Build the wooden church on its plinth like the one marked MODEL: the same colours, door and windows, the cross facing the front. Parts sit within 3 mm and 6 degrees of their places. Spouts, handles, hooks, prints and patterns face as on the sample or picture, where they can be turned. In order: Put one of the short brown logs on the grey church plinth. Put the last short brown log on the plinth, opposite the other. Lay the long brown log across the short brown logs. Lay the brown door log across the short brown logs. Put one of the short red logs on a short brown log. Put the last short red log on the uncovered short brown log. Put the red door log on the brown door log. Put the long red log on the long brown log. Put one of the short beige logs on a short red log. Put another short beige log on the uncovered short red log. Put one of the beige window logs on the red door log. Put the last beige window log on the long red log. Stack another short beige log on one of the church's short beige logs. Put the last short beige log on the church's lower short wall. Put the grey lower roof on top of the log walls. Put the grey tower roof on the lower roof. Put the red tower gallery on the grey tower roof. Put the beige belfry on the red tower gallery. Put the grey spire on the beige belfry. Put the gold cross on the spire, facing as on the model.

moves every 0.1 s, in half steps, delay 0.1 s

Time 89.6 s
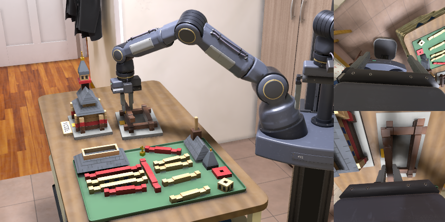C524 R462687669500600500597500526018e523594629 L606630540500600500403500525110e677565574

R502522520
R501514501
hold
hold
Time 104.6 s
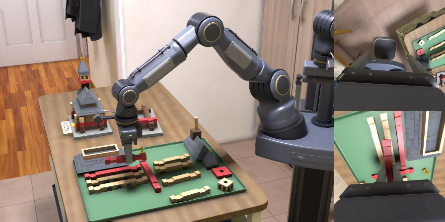C524 R470687575500600499481501598018e532589601 L606630540500600500403500525110e677565574

R501478610
R501482613
R501486613
R503488612
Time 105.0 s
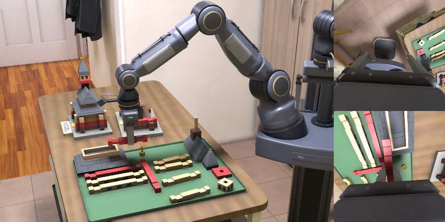C524 R470683601500600499481501598018e535582614 L606630540500600500403500525110e677565574

R500490612
R501494613
R500496615503498500500
R501498613
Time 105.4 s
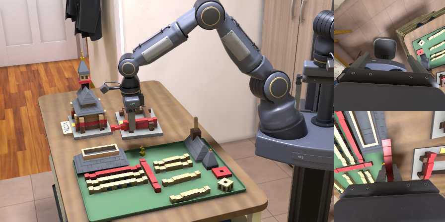C524 R470682624500600500480500598018e536580622 L606630540500600500403500525110e677565574

R501498613
R501500613
R503502615
R503504615
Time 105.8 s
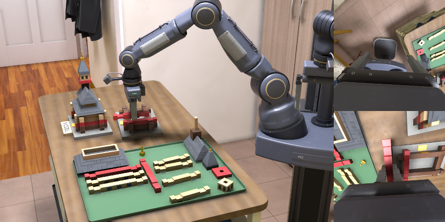C524 R470682644500600500480500598018e535581626 L606630540500600500403500525110e676565574

R503506615
R500506612
R500508612
R500510615
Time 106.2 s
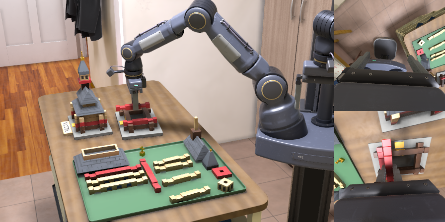C524 R470684670500600500480500598018e530587636 L606630540500600500403500525110e677565574

R503514612500498500500
R502516596
R501518578
R501522548
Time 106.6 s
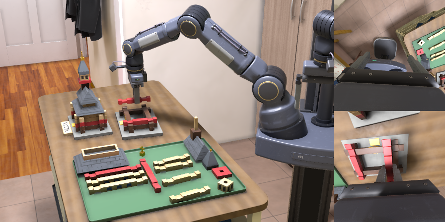C524 R470687690500600500479500598018e525595645 L606630540500600500403500525110e677565574

R504522519
R501514501
hold
hold
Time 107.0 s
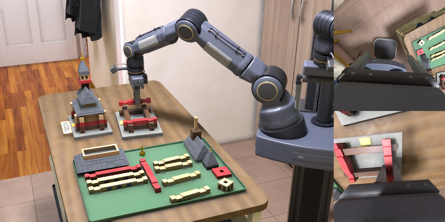C524 R470691692500600500479500598018e524598647 L606630540500600500403500525110e677565574

hold
R503506500499500501500
R503516500
R503524500
R501524499
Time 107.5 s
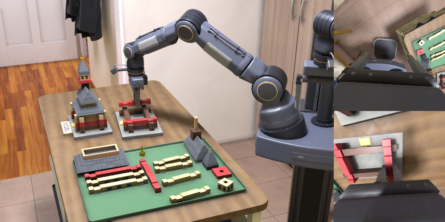C524 R470693692500600500479500598018e523599647 L606630540500600500403500525110e677565574

R501520499
R503514500
R503506500
hold
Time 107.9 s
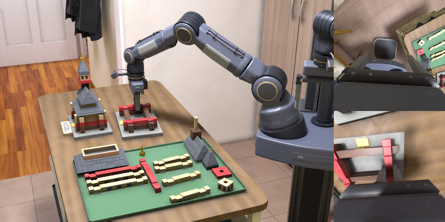C524 R470697692500600500479500598018e523600648 L606630540500600500403500525110e677565574

hold
hold
hold
R501500499
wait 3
R501500501500500500510
hold
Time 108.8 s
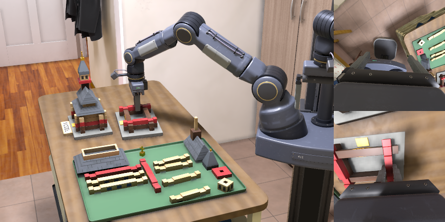C524 R470697692500600500479500598018e522600648 L606630540500600500403500525110e677565574

hold
hold
hold
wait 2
R503482500
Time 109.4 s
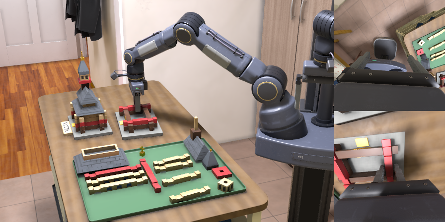C524 R470697692500600500479500598028e522600648 L606630540500600500403500525110e677565574

R503466497500502500500
R504446480500510500500
R507438461500518500500
R510444437500528500500
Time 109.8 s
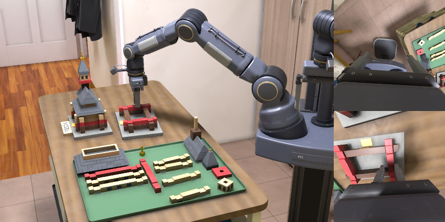C524 R470688688500600500485500599028e526594644 L606630540500600500403500525110e677565574

R512464421500536500500
R511476411500540500500
R511484411500540500500
R512490413500540500500
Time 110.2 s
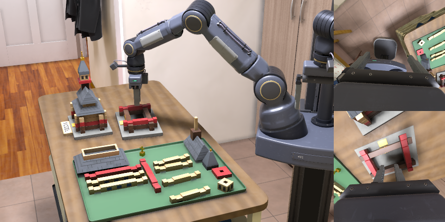C524 R472682671500600500512500599028e531586634 L606630540500600500403500525110e677565574

R512494416499540499500
R512498413497540500500
R512500413500540500500
R513502414500540500500
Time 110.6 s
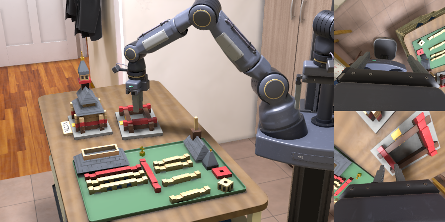C524 R474682653500600500539500592028e535581627 L606630540500600500403500525110e676565574

R512504413500540500500
R512506413500540500500
R512508413500540500500
R512510413499540501500
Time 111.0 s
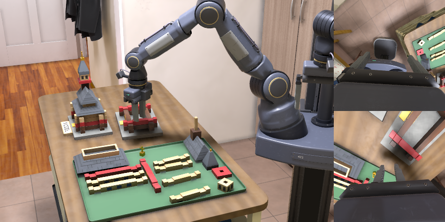C524 R476684634500600500564500577028e538579621 L606630540500600500403500525110e676565574

R512512416497540500500
R512514416499540499500
R513518411500540500500
R512522413500540500500
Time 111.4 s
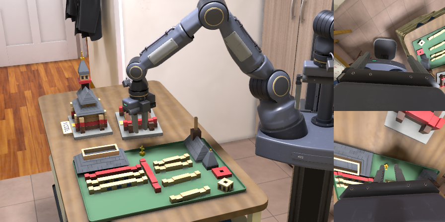C524 R477686618500600500581500559028e539579616 L606630540500600500403500525110e676565574

R512528416500540500500
R510536423500536500500e489520461
R508542435499530501500
R506538465499518501500
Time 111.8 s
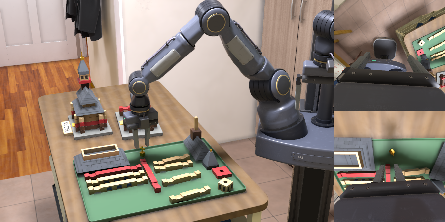C524 R479694600500600500594500534028e537583606 L606631540500600500403500525110e677565574

R503530486
R503516500
hold
R503498503
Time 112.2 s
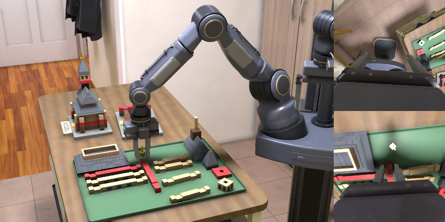C524 R480699598500600500595500531028e535585604 L606630540500600500403500525110e677565574

hold
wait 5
R501504501
R503514500
R503526500500498500500
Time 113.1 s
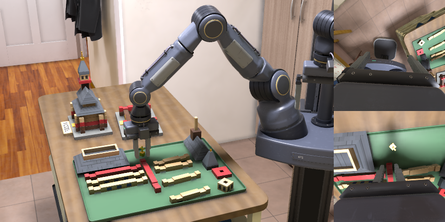C524 R480700598500600500595500531028e535586603 L606630540500600500403500525110e677565574

R503532500
R501526501
R501516501
hold
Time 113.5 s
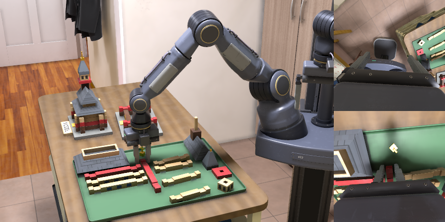C524 R479706598500600500595500532028e532589602 L606631540500600500403500525110e677565574

hold
hold
R503498500500500500480
hold
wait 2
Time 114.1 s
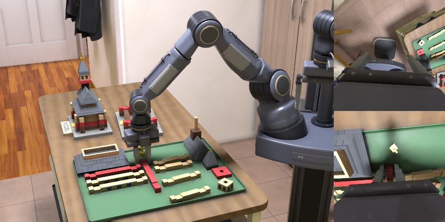C524 R480706598500600500595500532027e532589602 L606630540500600500403500525110e677565574

hold
hold
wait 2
R501484501
R501468504
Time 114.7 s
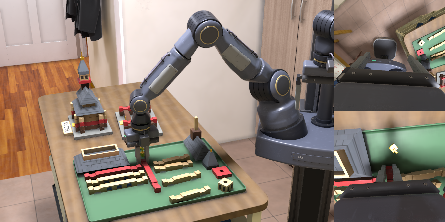C524 R479705598500600500595500532018e532588602 L606631540500600500403500525110e677565574

R499446514
R496434531500502500500
R488434558
R482444584500504500500
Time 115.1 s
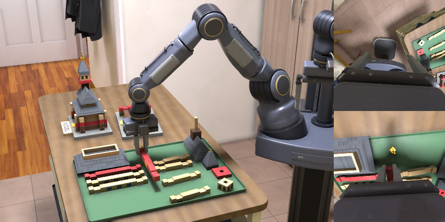C524 R478694604500600500595500531018e537582607 L606630540500600500403500525110e677565574

R478458600
R477468605500504500500
R478476602
R477480605500504500500
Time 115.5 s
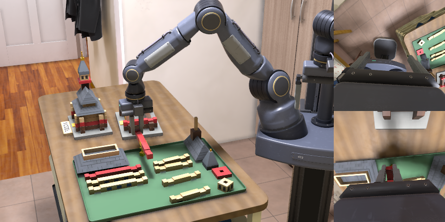C524 R473687625500600500596500529018e536582615 L606630540500600500403500525110e677565574

R477482605
R477484608500504500500
R476486609
R477490608500504500500
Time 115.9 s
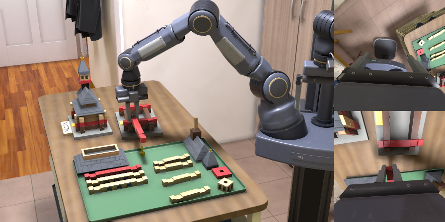C524 R468684647500600500596500526018e531585621 L606630540500600500403500525110e677565574

R477494605
R476494607500504503500
R476496607500504503500
R477498605
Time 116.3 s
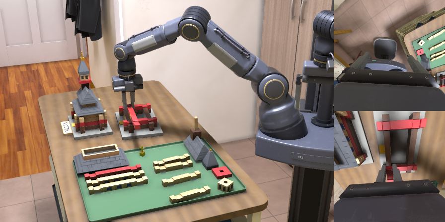C524 R463683669500600500597500524018e524593630 L606630540500600500403500525110e677565574

R477502608500504500500
R477504605
R481508594
R486514573500502500500
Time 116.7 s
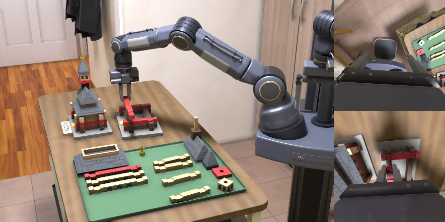C524 R458684690500600500598500522018e518606643 L606630540500600500403500525110e677565574

R491518541
R498520515
R501512501
hold
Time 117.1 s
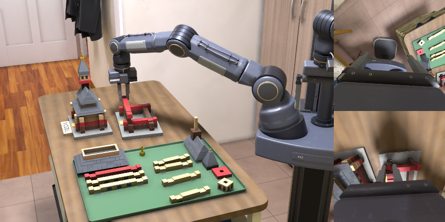C524 R457688695500600500598500521018e516611647 L606630540500600500403500525110e677565574

hold
R501498499
hold
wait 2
R503498497
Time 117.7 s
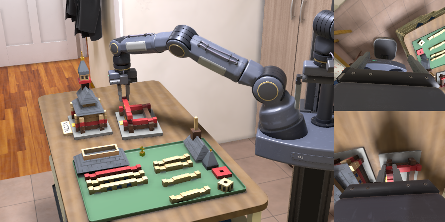C524 R457688695500600500598500521018e516611647 L606630540500600500403500525110e677565574

hold
hold
hold
R503506500
R503516500499500501500
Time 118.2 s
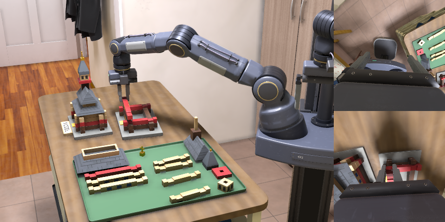C524 R457688695500600500598500521018e516611647 L606630540500600500403500525110e677565574

R503524500
R501524501
R503520500
R503512500
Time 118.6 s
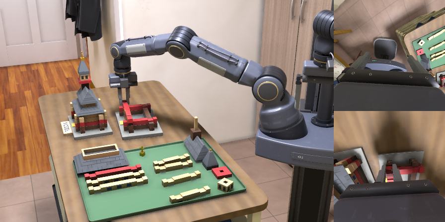C524 R457693695500600500598500521018e516613647 L606630540500600500403500525110e677565574

R503506500
hold
hold
R503500500500500500510
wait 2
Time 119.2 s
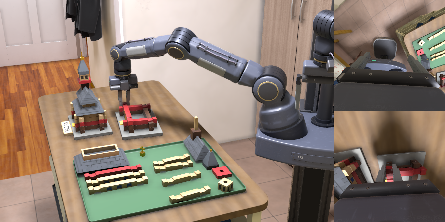C524 R457694695500600500598500521018e515614647 L606630540500600500403500525110e677565574

hold
hold
hold
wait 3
R501484501
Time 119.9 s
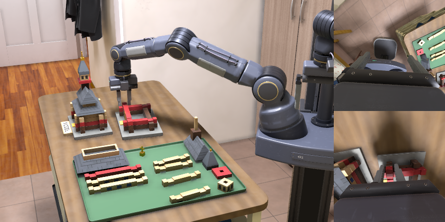C524 R457695695500600500598500521028e515614647 L606630540500600500403500525110e677565574

R503468500500498500500
R506452486500492500500
R510446466500486500500
R514452441500474500500
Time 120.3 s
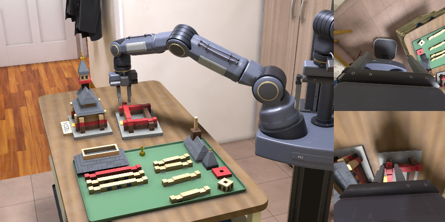C524 R457687691500600500597500526028e517608645 L606630540500600500403500525110e677565574

R519468426500466500500
R519480414500462500500
R519488414500462500500
R520494416500462500500
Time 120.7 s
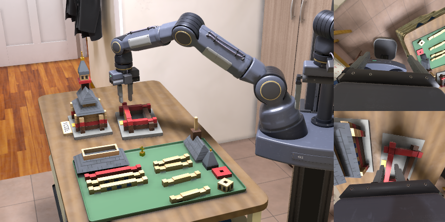C524 R461682675500600500587500550028e522596635 L606630540500600500403500525110e677565574

R520498416500462500500
R519500417500462500500
R520502416500462500500
R520504416500462500500
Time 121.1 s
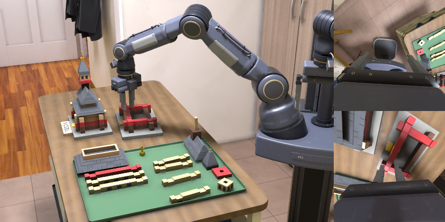C524 R464682660499600500572500569028e527590629 L606630540500600500403500525110e677565574

R520506416499462499500
R519508417499462499500
R519508417500462500500
R519510417500462500500
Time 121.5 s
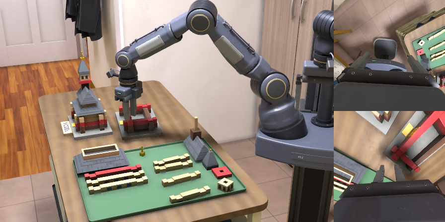C524 R467684640500600500548500588028e532584623 L606630540500600500403500525110e676565574

R519510414500462500500
R519512414500462500500
R520512416500462500500
R520512416500462500500
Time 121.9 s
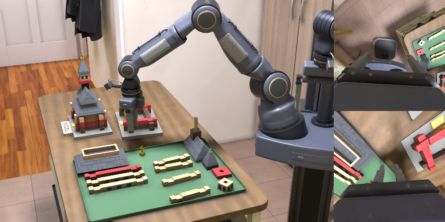C524 R471687623500600500523500597028e535582619 L606631540500600500403500525110e676565574

R520514416499462501500
R519516417500462500500
R519518417499462499500
R519518414499462499500
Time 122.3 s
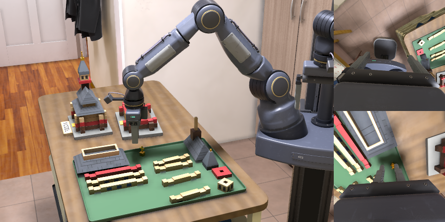C524 R474691605500600500495500600028e535582614 L606630540500600500403500525110e677565574

R519520420500464500500
R519522426500466500500
R515524440499472501500
R508524465499484501500
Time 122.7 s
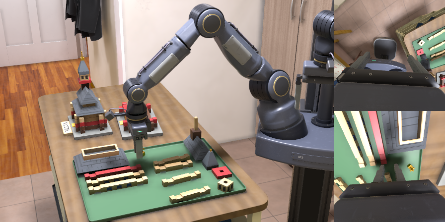C524 R477695589500600500472500596028e533585609 L606631540500600500403500525110e677565574

R505522487
R503514500
hold
hold
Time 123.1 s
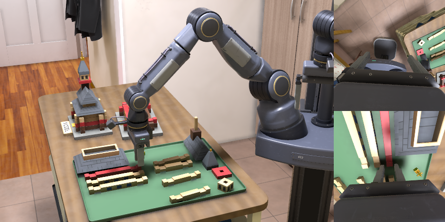C524 R478699588500600500470500595028e532587608 L606630540500600500403500525110e677565574

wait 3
R503496503
hold
R503498503
hold
hold
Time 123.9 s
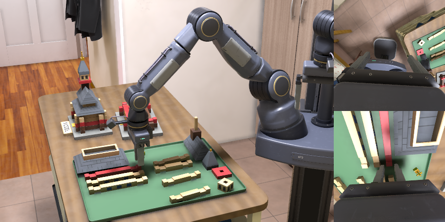C524 R478699588500600500470500595028e532587608 L606630540500600500403500525110e677565574

R501504501
R501514501
R501526501
R503532500
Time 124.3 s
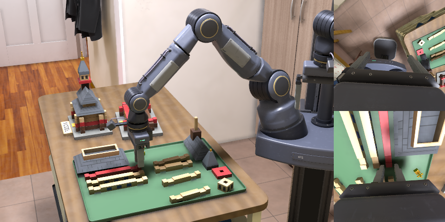C524 R478702588500600500470500595028e531588607 L606630540500600500403500525110e677565574

R503526500
R504514502
R503504503
hold
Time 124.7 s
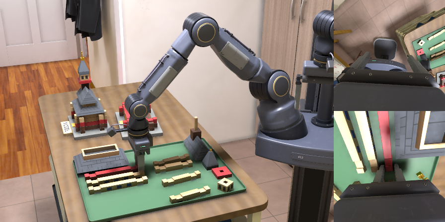C524 R478706588500600500470500595028e529590606 L606630540500600500403500525110e677565574

R501498501
R503498500500500500480
hold
hold
hold
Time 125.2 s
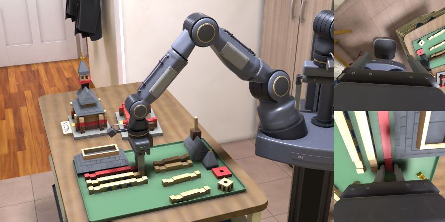C524 R478706588500600500470500595019e529590606 L606630540500600500403500525110e677565574

hold
R501498501
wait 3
R501484501
R503466503
R501438513500496500500
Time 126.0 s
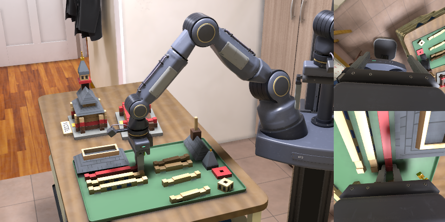C524 R477704588500600500470500595018e530589607 L606631540500600500403500525110e677565574

R503422527500490500500
R502418555500480500500
R503428579500470500500
R500442595500464500500
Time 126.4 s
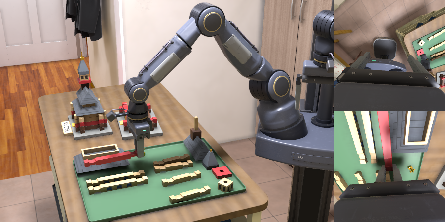C524 R478692593500600500463500593018e535582612 L606630540500600500403500525110e677565574

R499454599500462500500
R502466602500462500500
R500472603500462500500
R500478600500462500500
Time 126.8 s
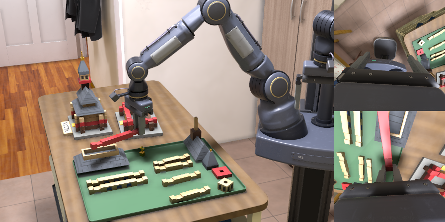C524 R478681616500600500437501578018e541576624 L606630540500600500403500525110e676565574

R499480602501462501500
R500484603501462501500
R502488602500462500500
R502492599500462500500
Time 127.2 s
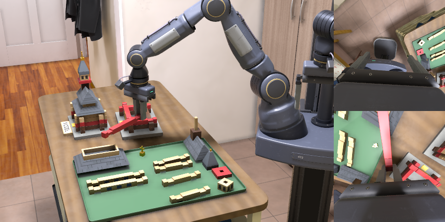C524 R477678634500600500421500561018e542576628 L606630540500600500403500525110e676565574

R500494600500460500500
R500494600501462501500
R500498603501462501500
R502500599500462500500
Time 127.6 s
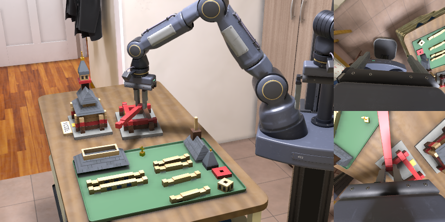C524 R477677657500600500406500535018e540578634 L606630540500600500403500525110e676565574

R500502600500460500500
R500506600501462501500
R500510600501462501500
R502514602500462500500
